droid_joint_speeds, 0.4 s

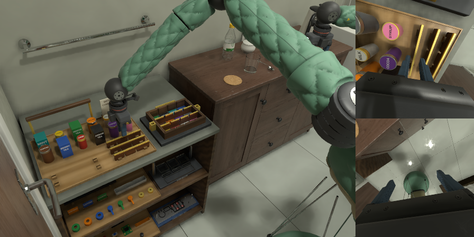R joints 83 44 -78 123 -91 99 -102, 631 -114 1018, 0 0 -100, 0 -100 0, 110. L joints 110 12 127 98 72 48 11, 571 768 814, 0 0 -100, -95 -30 0, 24. Torso joints 647. Base. Camera -303 789 1609, 73 -22 -65, -26 -96 3

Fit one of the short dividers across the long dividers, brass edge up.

[0.00, 0.00, 0.00, 0.00, 0.00, 0.00, 0.00, 0.00, 0.01, -0.01, 0.00, 0.01, 0.00, 0.00, 0.00, 0.78, 0.000, 0.000, 0.000, 0.000]
